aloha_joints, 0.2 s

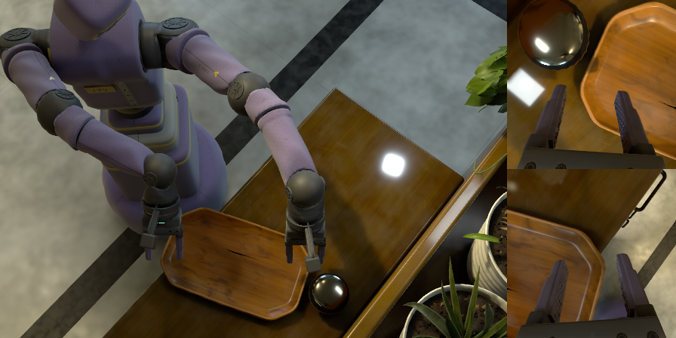R joints 128 -23 -117 45 -83 71 -111, 505 121 80, 62 -8 -78, -5 -100 6, 47. L joints -50 140 37 33 136 -68 -25, 533 389 79, 44 1 -90, -11 -99 -6, 47. Torso joints 208. Camera 795 289 1161, -38 1 -92, 7 100 -2
[-0.866, 2.452, 0.650, 0.569, 2.376, -1.185, -0.433, 0.69, 2.231, -0.397, -2.035, 0.778, -1.456, 1.242, -1.935, 0.69, 0.208]

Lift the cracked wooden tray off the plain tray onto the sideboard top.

[-0.852, 2.415, 0.635, 0.667, 2.353, -1.122, -0.399, 0.69, 2.217, -0.384, -2.054, 0.838, -1.482, 1.209, -1.876, 0.69, 0.208]
